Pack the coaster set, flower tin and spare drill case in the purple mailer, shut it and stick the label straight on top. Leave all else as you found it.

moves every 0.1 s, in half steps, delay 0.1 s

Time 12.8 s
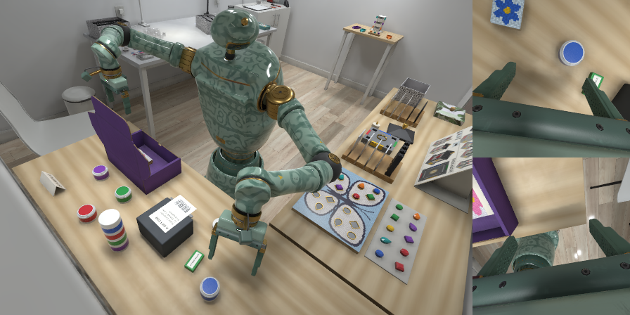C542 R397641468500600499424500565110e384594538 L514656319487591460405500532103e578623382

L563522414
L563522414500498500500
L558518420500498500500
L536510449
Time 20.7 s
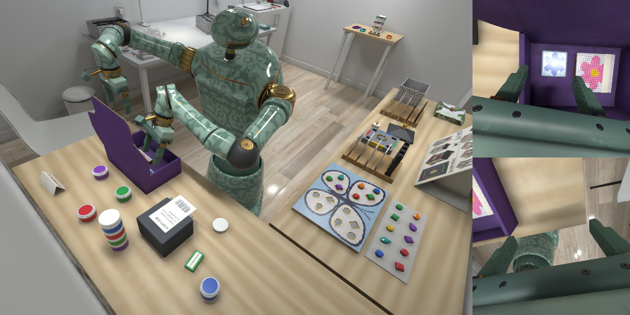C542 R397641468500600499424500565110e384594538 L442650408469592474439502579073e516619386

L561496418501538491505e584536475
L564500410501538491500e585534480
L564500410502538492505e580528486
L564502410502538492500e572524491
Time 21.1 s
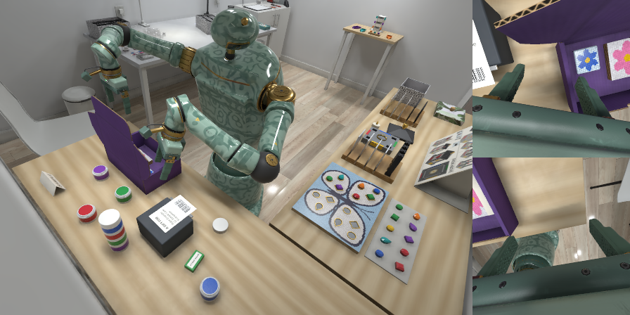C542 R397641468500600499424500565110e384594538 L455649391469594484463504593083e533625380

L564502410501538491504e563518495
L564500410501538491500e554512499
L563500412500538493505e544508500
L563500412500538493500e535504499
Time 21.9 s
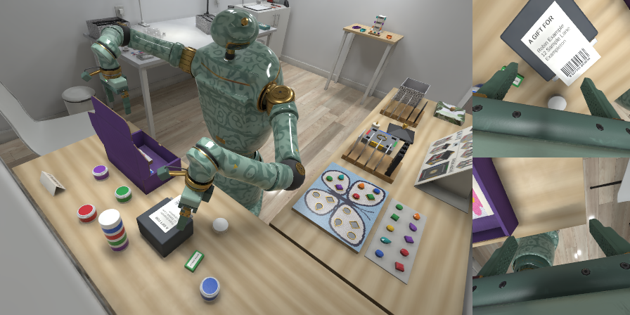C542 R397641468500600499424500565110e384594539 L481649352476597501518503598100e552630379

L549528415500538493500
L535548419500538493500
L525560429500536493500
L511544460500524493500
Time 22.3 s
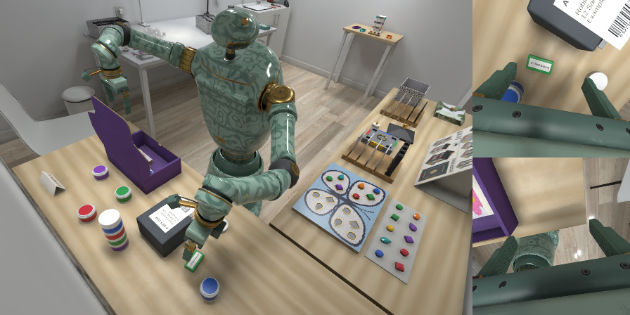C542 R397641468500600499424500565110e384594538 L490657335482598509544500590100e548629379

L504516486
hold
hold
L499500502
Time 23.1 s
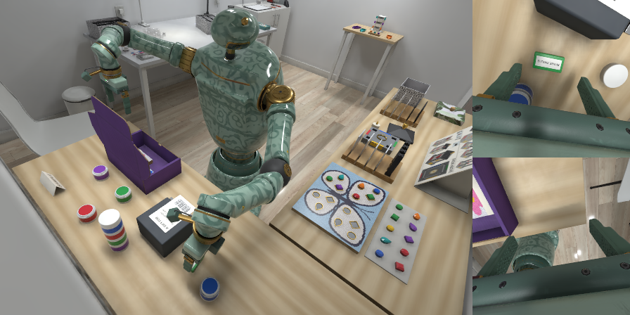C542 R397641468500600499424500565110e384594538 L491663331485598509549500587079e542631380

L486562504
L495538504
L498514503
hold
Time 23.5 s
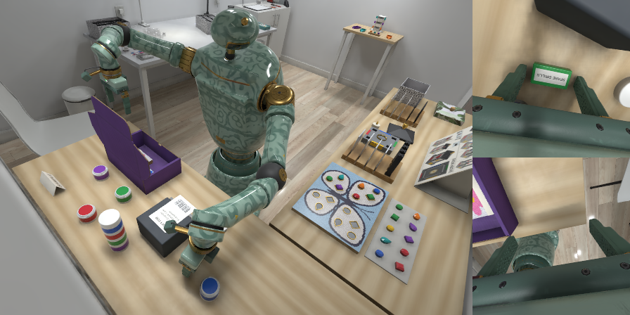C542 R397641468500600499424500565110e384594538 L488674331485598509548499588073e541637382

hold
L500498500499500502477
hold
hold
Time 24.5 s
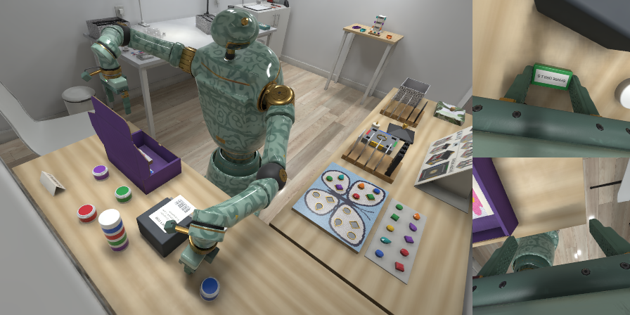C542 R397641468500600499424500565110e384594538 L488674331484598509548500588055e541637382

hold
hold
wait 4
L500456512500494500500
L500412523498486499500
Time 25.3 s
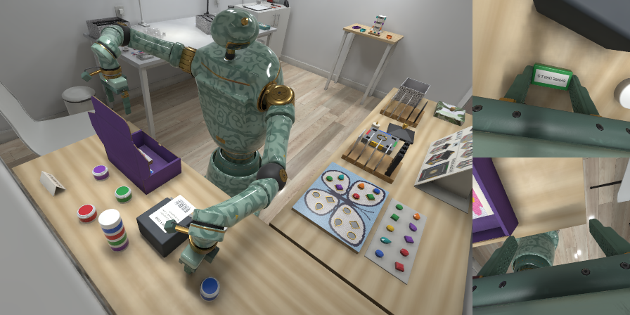C542 R397641468500600499424500565110e384594538 L488674332484598509548500588054e541637382

L504392541498474499500
L505400559500466500500
L501412570503462499500
L494426578503460499500
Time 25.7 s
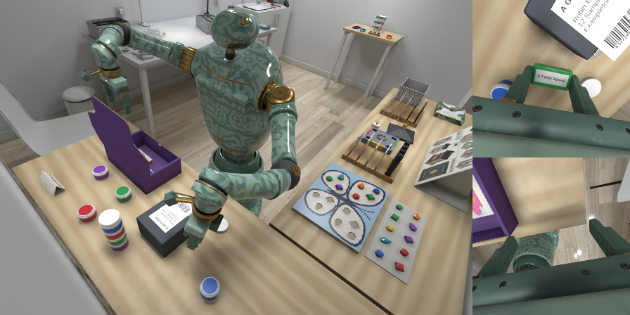C542 R397641468500600499424500565110e384594538 L489653341483598503530502595054e549631379

L478450586503460499500
L462474594503460499500e506480497
L450490598502460501500
L444496601502460501500
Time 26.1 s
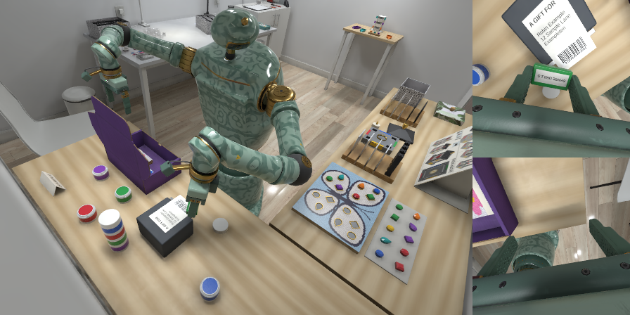C542 R397641468500600500424500565110e384594538 L483645359483599499502501600054e555623378

L443498603502460501500
L443498603502460501500
L443500603502460501500e443478502
L441502602502460501500e432478505
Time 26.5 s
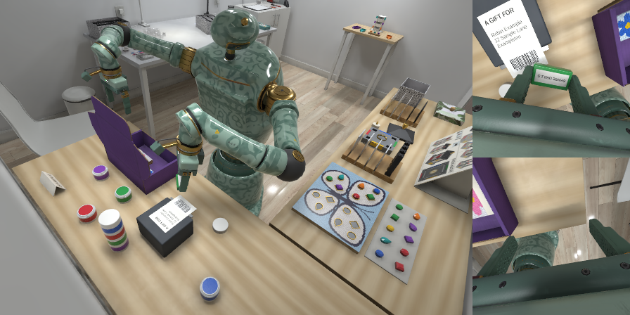C542 R397641468500600500424500565110e384594538 L472645380483598495473501596054e549619377

L440508599500462500500e426474508
L438514596500462500500e419472513
L434518594500460500500e412476521
L434520591502460501500e410480529
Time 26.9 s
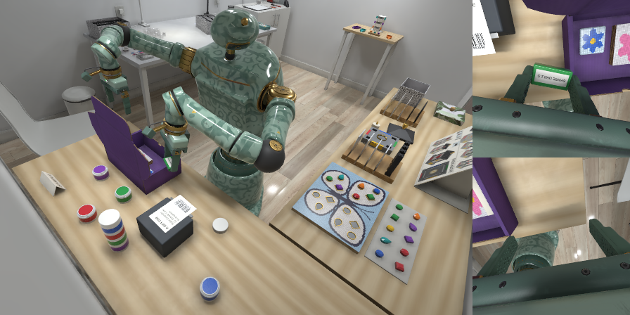C542 R397641468500600500424500565110e384594538 L459647401486598490447501585054e534613379

L434522591501460503500e407480536
L439522585501464503500e414482540
L461512556499476502500e444490530
L485502522e479498513
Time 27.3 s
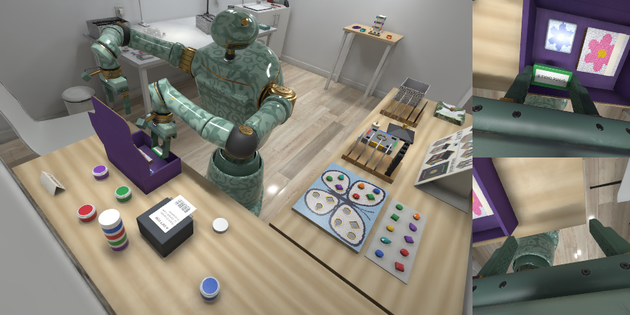C542 R397641468500600500424500565110e384594538 L446652419489598487426501567054e515609386

hold
hold
hold
hold
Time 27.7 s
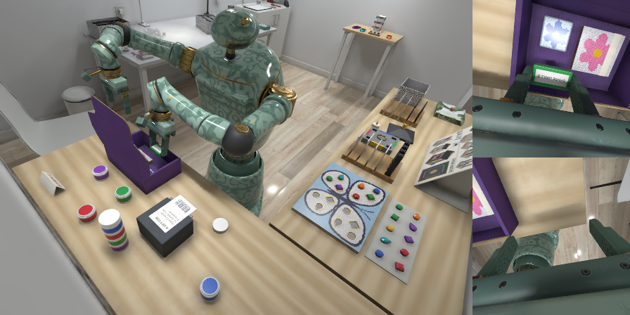C542 R397641467500600499424500565110e384594538 L445652420488598486425500566054e512608388

L500534500500498500500
L501572498
L501590498500498500500
L500584500
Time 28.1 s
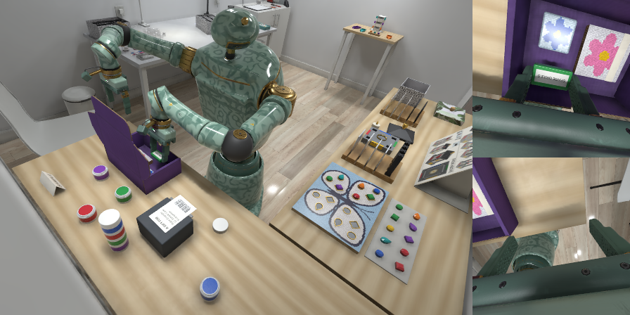C542 R397641468500600499424500565110e384594539 L445662419489598486424500565054e512613388

L502562501500500500500e502554504
L502540501500500500510
L502520501500500500508
hold
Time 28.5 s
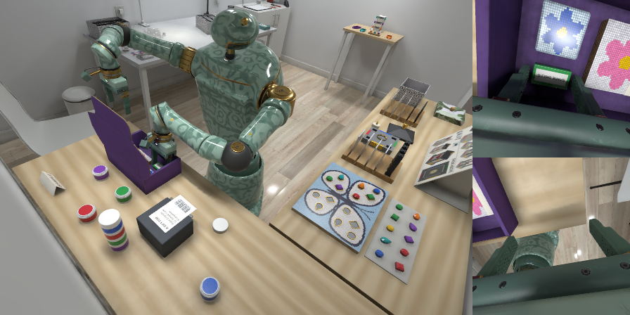C542 R397641468500600499424500565110e384594538 L445674419489598487424500565064e513624388

hold
hold
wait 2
L500456500
L500414500
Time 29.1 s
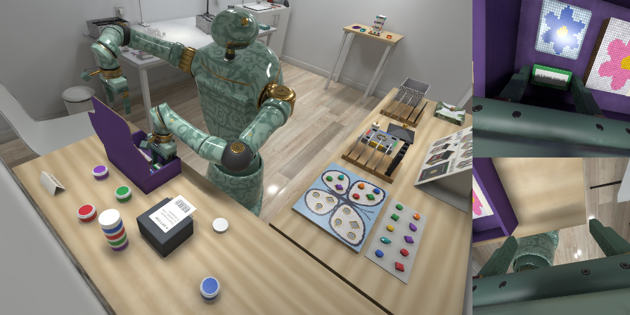C542 R397641468500600499424500565110e384594538 L445674419489598487424500565062e513625389

L500392500
L501402503e497430501
L501438503
L502478501
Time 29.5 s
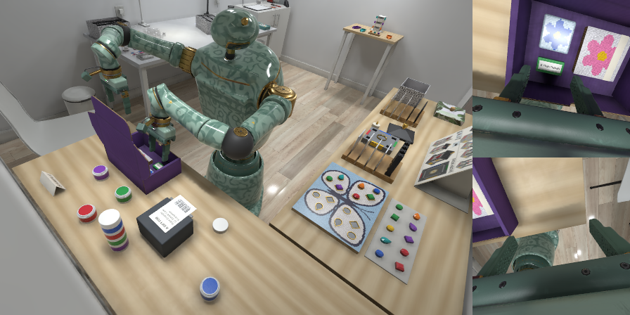C542 R397641468500600499424500565110e384594538 L445655419489598486424500565062e512610388

hold
L500500500
L500498500
R502492501 L501492503e503478502
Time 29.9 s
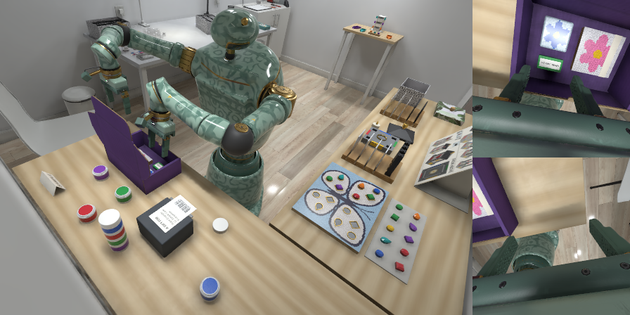C542 R397641468500600499424500565110e384594538 L445652419489598487424500565062e512608388

R502480501e505484503 L502480501499500502500e510450506
R503466502499500502500e509470505 L502466501e515432511
R505456503e510458506 L503456502e514424515
R503448502e513450505 L503448502e512422519
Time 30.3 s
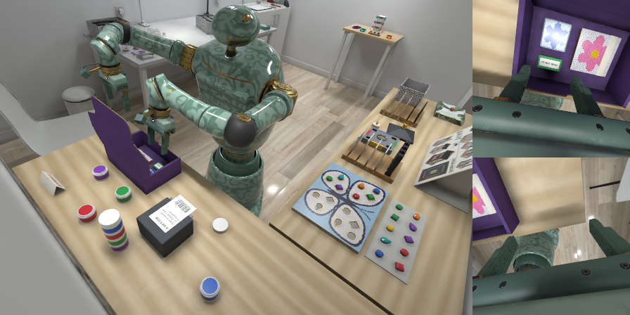C542 R397637468499600499424500565110e384591539 L445648419488598486424500565062e513599389

R500446500e513448505 L500446500e512426519
R502456501e511456504 L499454502e511442518
R502458501498500499500e511456504 L501458503e509446517
R500458500e511456504 L502460501e510448515
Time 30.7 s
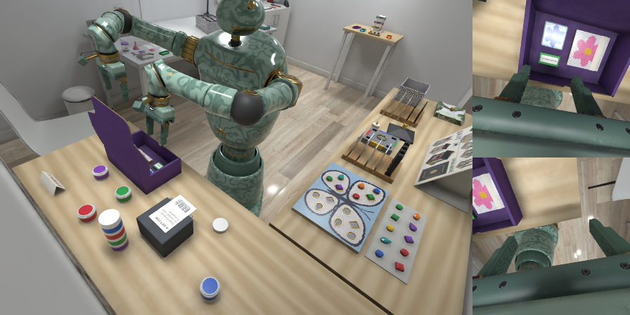C542 R397627468499600499424500565110e387581539 L445638420488598486424500565062e516584393

R499464502e510462503 L502464501e509456512
R502470501e508468502 L500468500499500502500e507464511
R502464501e509462501 L500464500e506458513
R502462501e509460501 L502462501e506458513
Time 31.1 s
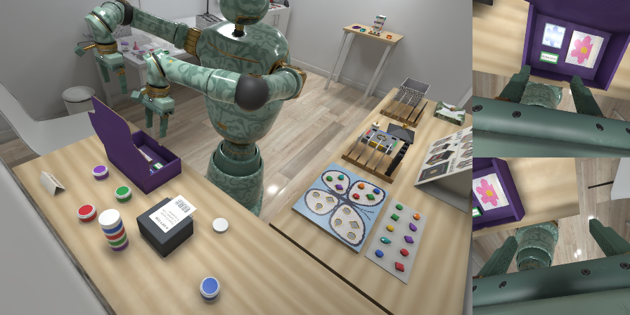C542 R397619468499600498424501565110e389572540 L445630420488598486424500565062e517575396

R502460501e509458501 L502460501e506456513
R500462500e509460501 L502462501e505456515
R500458500e510456499 L500458500e505452515
R500460500e510458499 L500460500e505454515
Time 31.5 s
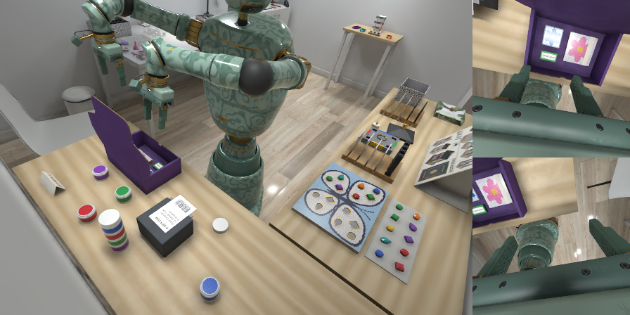C542 R397611468499600498424501565110e391564540 L445622420488598486424500565062e519565399

R500462500e509460501 L502462501e505458512
R500466500e507464500 L500466500e503462511
R500464500e507462500 L500464500e503462511
R502458501e508456498 L500458500e504454514
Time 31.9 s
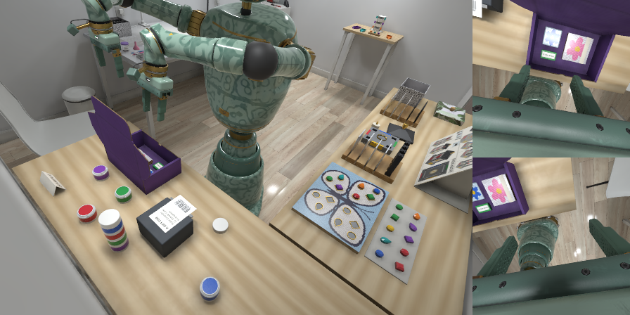C542 R397603468499600498424501565110e393555540 L445614420488598486424500565062e520556402

R502458501500500500500e509454496 L502458501501500498500e505450512
R500468500e508458498 L502466501e503458511
R500480500e505470499 L501478498e502470508
R498490499 Le500484504
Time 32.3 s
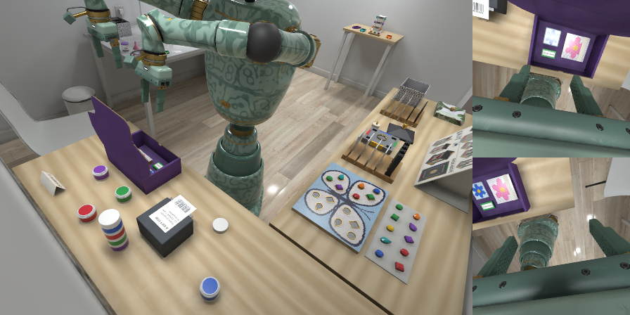C542 R397595468499600499424500565110e395546540 L445606420489598486424500565062e520547405

R500496500500500500500 L500498500
hold
L500498500
hold
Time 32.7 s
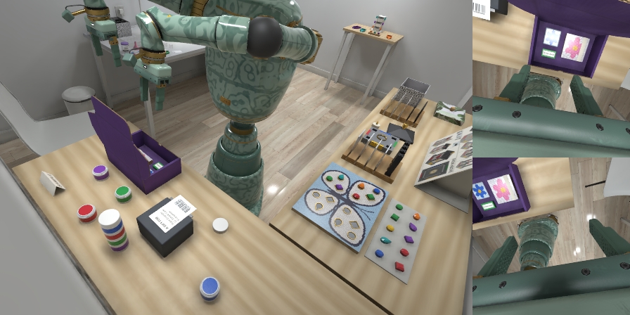C542 R397594468499600499424500565110e395544540 L445606419489598486424500565062e520545405

R502498501
R498506492496488500500 L507504483500512504500
R493514480491474499500 L513512461498526511500
R488520472487466499500 L518516448499532513500
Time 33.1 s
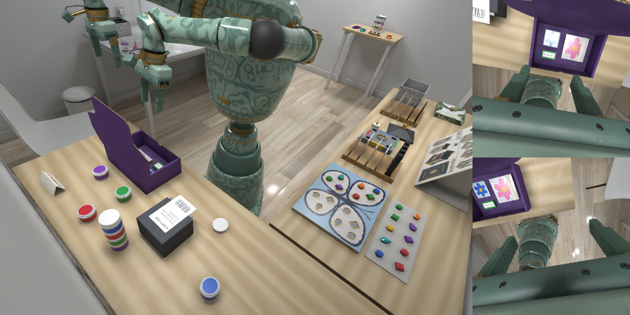C542 R396595466500600497420502560110e395545540 L446606417486598487428499569062e521546404

R489520471487466499500 L519516447499534513500
R487520474485466498500 L517518450499536513500
R489520475485466498500 L516518452499536513496
R490520473485466498500 L514518452499534513500
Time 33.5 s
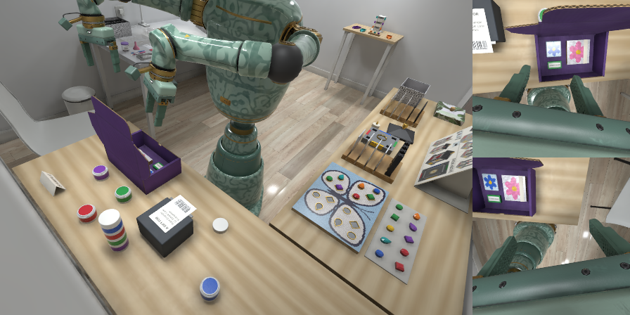C542 R394600460503599487408508538110e393551539 L449610406474596492448493585062e533555396

R490520473487466499483 L512520451499534513494
R490520473486466501500 L511522453499534513500
R490520473484466500473 L510520455499534513496
R490518473485466498500 L509520457498536515500
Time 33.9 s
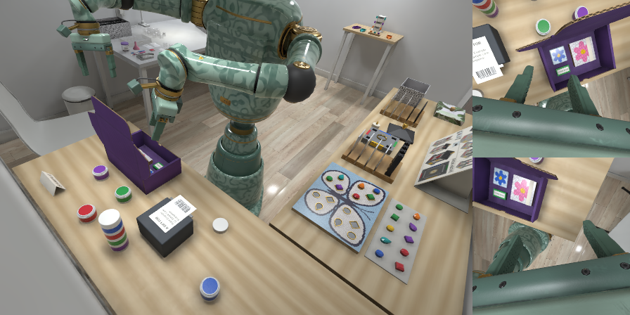C542 R391604455507597479401510513079e393558538 L451614396463593500472489595050e543564392

R492518474485464498482 L507520456498536515496
R492520474487464499500 L509522457499534513500
R489520475487466499483 L508520458499534513495
R489520475485466498500 L508520463498536515500
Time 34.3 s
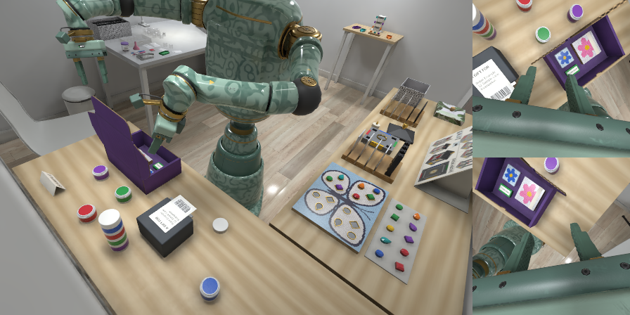C542 R389609449515595472402512486044e393564536 L453619387455589510498488599041e549573391

R492520474484466500500 L506518466498536515500
R493518475484466500500 L503516474498534515500
R492518474485466498500 L503512479498534515500
R491520476487466499500 L504512486497536512500
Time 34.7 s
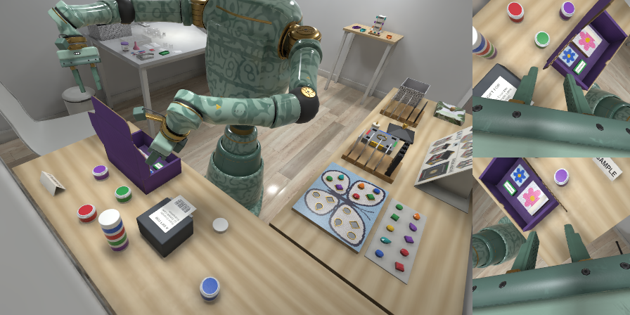C542 R387613444524591467409509461040e393569532 L454623380450584521524490596041e550579392

R491520476486466501500 L502510489499536513500
R491518476484466500500 L500508493498536515500
R491518476485466498500 L500508496498534515500
R491520476487466499500 L500508500499534513500
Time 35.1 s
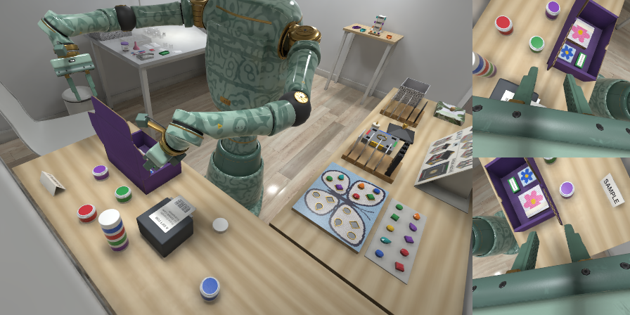C542 R385617438533588465421505438040e395574525 L454625377449579534549495587041e546583394

R492520477487466499500 L500508500497534512500
R495512485490476501500 L500504500498522508500
R499504495 L500500500
L502498501500502500500
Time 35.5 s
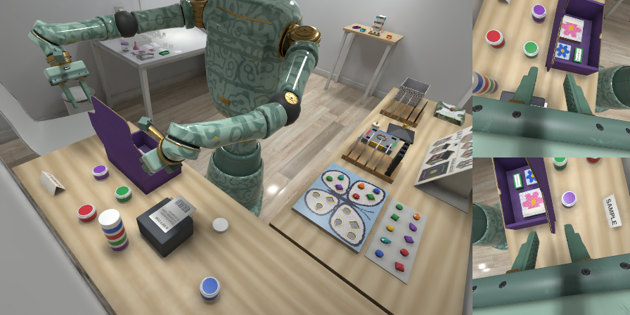C542 R383621434540585466436500424040e399577515 L454626377451576543565499576041e540585396

hold
hold
R508516493500500500493
R520534486500500500486 L498502503500500500489
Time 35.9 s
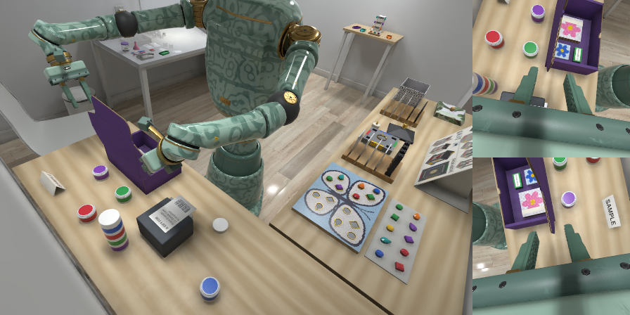C542 R383621434540585466435499424040e399577515 L454626377451576543566499575041e539585396

R524542482 L485522514
R523542484500502500494 L470542524500500500490
R522542485 L462554529
R522538485 L462550529
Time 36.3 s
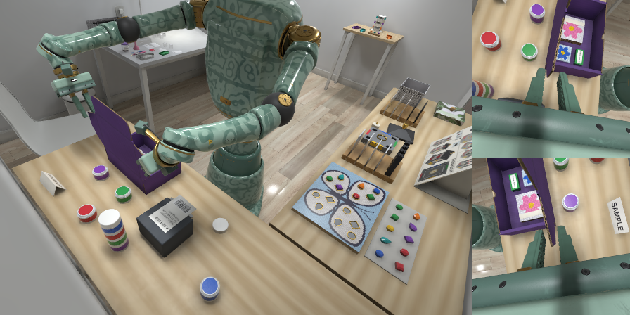C542 R388630430540585466435500424020e401581513 L449632380451575544566499575020e537587397

R515522490 L477532519
R506508497
hold
R502498501500500500480 L500498500499500502480
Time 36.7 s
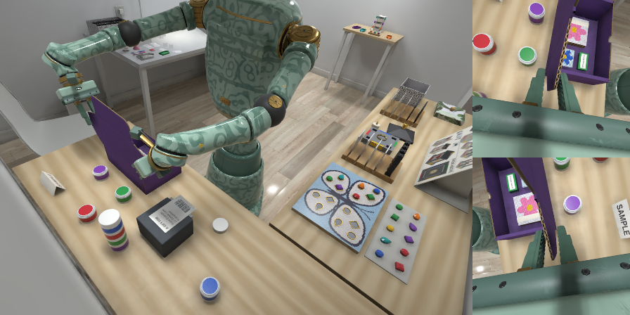C542 R390634429540585466435500424020e402584512 L445638383451575544566499575020e532590400

hold
R500498500
hold
hold
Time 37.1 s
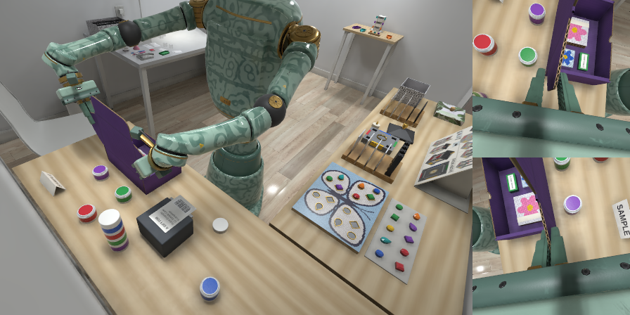C542 R390634429540585466435500424002e402584512 L445638383450575543566500575020e532590400

hold
R502498501500504500500 L502498501500496500500
R502498504500516500500 L504500505500484500500e536502486
R507498508500528500500e476500549 L508500509500472500500
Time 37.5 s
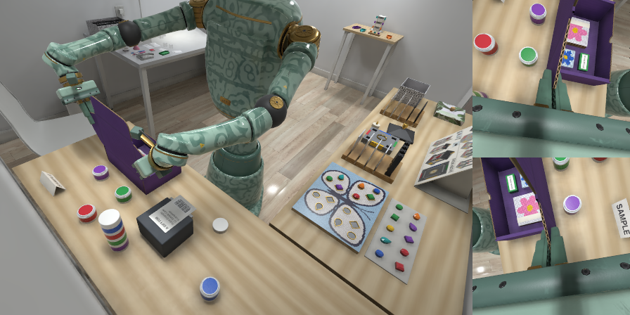C542 R390634428539585465433500426002e402584512 L445638383449575542564500577002e533590400

R508498509500536500500 L511500513500466500500
R508498509500538500500 L510500515501464498500
R509498508500538500500 L506500513501462498500
R511498509500536500500 L506500513500462500500
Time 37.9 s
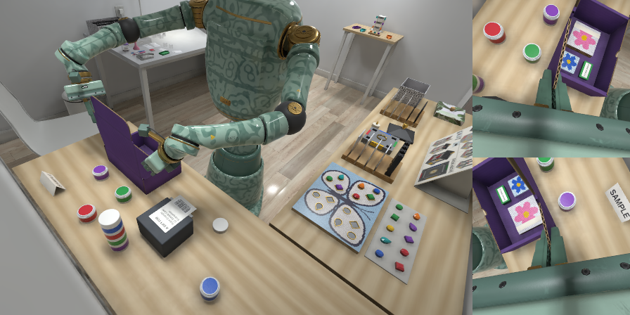C542 R392634430529585456417499445002e398584522 L447638386441575528543500590002e546592396

R513500510497536501500 L508502514497464501500
R513500510495536504500 L509502517494464503500
R515500511493536505500 L508504518493464505500
R516502512493536505500 L510504519493466508500
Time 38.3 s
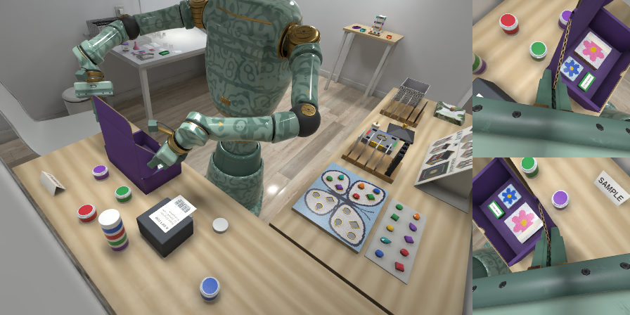C542 R395634432514584447405496468002e396584531 L448638389433574509517503598002e555592394

R517502510493536505500 L507506520493466508500
R516504509491536504500 L505508519493466508500
R516504509491534504500 L503508518495466509500
R517504507491534504500 L503510518495466509500
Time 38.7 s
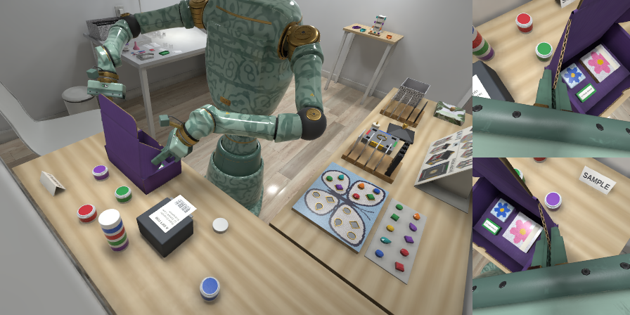C542 R398635434497580440401491494002e395585538 L449639393429569488492508599002e561595395

R516504505489534503500 L501510519495466509500
R516506505487534502500 L499510518495466509500
R516506505488534500500 L499510518497466510500
R517506503488534500500 L499512518497468510500
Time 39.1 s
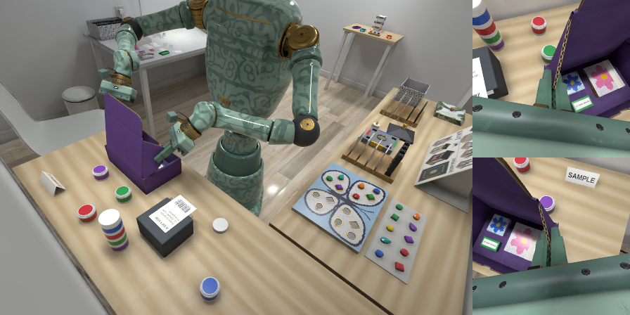C542 R401636435479574436403490520002e396588540 L450640397429562467466510593002e560604400

R516506500488534500500e512526484 L497512517498468511500
R516506500488532500500 L495512516498468511500
R516508500487532499500 L494512518498468511500
R516508500487532499500 L494512518497468512500
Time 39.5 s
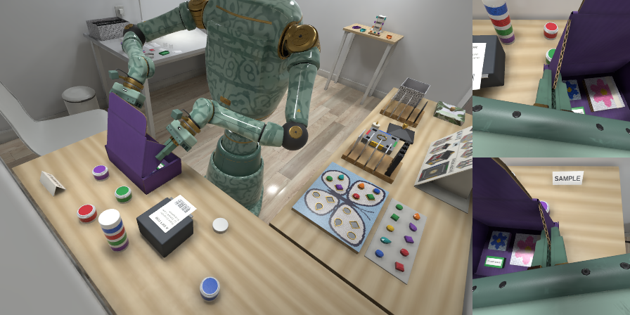C542 R404637436462567436411492545002e398594538 L449641400433554449443506582002e556615408

R517508498487532499500 L494512518499468513500e468542548
R517508498485530498500 L494514515499470513500e469536546
R518512501482526503500 L495518516493476517500e479532544
R519516504477520508500 L500522516489480519500
